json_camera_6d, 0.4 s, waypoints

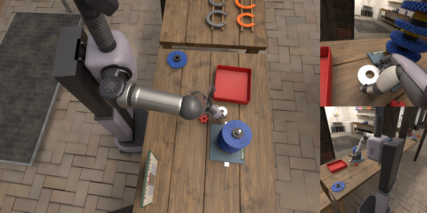R 336 29 1131, 56 1 83, 52 78 -36, 31, tips 12 8 104, 12 67 105, 5 37 53, -8 36 47. Base. Camera 1141, -8 -37 -92
{"arm": {"position": [0.336, 0.029, 1.131], "rotation": [0.651, -0.627, -0.428, 0.515, 0.779, -0.358], "gripper": 0.031, "thumb": [0.012, 0.008, 0.104], "index": [0.012, 0.067, 0.105], "middle": [0.005, 0.037, 0.053], "ring": [-0.008, 0.036, 0.047]}, "base": [0.000, 0.000, 0.000]}

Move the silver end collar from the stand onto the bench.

{"arm": {"position": [0.338, 0.044, 1.174], "rotation": [0.648, -0.633, -0.425, 0.522, 0.774, -0.357], "gripper": 0.017, "thumb": [0.012, 0.024, 0.103], "index": [0.014, 0.050, 0.102], "middle": [0.005, 0.037, 0.054], "ring": [-0.008, 0.034, 0.048]}, "base": [0.000, 0.000, 0.000]}
